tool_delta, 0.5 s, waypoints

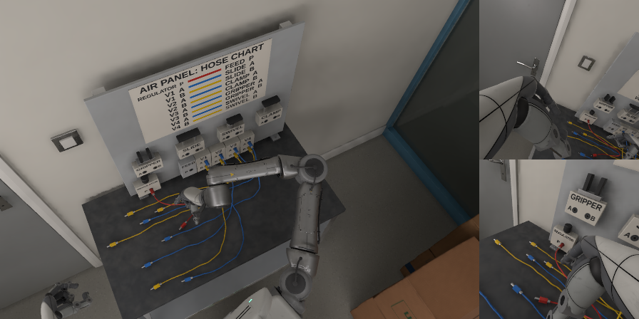R -171 1437 598, -24 94 -24, -68 2 74, 71, tips 9 -10 133, 17 108 136, 7 47 81, -11 44 72. L -406 1151 245, 50 59 64, 82 -8 -57, 13, tips 16 -30 122, 18 -72 123, 7 -47 80, -11 -43 71. Base. Camera 1598, 2 87 50, 100 -2 0

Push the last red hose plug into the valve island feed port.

R473514568500500500476t503518500i500486499m500500501r500500500 L500500500500500500499t500500500i500500500m500500500r500499499
